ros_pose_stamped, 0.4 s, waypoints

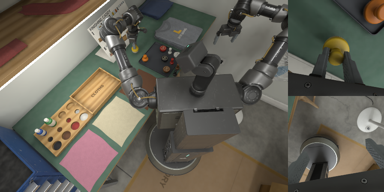R 515 -287 197, 0 0 -100, 10 -100 0, 110. L 627 320 87, -1 0 -100, -98 18 1, 27. Base. Camera -258 240 958, 45 2 -89, -3 -100 -4
right_pose: {position: {x: 0.5149, y: -0.2867, z: 0.1971}, orientation: {x: 0.999, y: 0.048, z: -0.002, w: 0.001}}
right_gripper: {position: 0.1100}
left_pose: {position: {x: 0.6266, y: 0.3197, z: 0.0874}, orientation: {x: 0.639, y: -0.769, z: -0.003, w: 0.001}}
left_gripper: {position: 0.0267}
base: {forward: 0.0000, left: 0.0000, turn_left: 0.000}

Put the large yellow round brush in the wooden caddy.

right_pose: {position: {x: 0.5148, y: -0.2868, z: 0.1970}, orientation: {x: 0.999, y: 0.048, z: -0.002, w: 0.000}}
left_pose: {position: {x: 0.6528, y: 0.2589, z: 0.1145}, orientation: {x: 0.669, y: -0.743, z: -0.003, w: 0.002}}
left_gripper: {position: 0.0208}
base: {forward: 0.0000, left: 0.0000, turn_left: -0.001}
